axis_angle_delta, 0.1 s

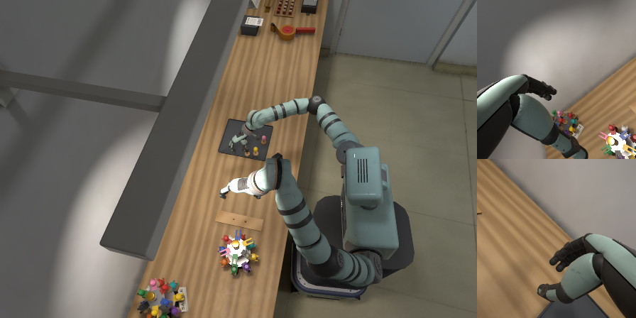R 574 -343 137, -5 28 -96, 98 19 1, 32, tips 12 17 104, 18 61 105, 3 62 105. L 487 111 641, 0 0 -100, -100 0 0, 81, tips 13 10 103, 18 -89 104, 3 -90 105. Base. Camera 405 470 1498, 11 -49 -87, -99 -11 -6

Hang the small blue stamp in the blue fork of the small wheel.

right position: -0.4 -5.1 -1.3; rotation: 0.01 0.01 -1.00 4.5; gripper: 3.2; thumb: 0.0 0.0 0.0; index: 0.0 0.0 0.0; middle: 0.0 -0.1 0.0
left position: 0.0 0.0 0.0; rotation: -0.99 -0.05 0.11 0.1
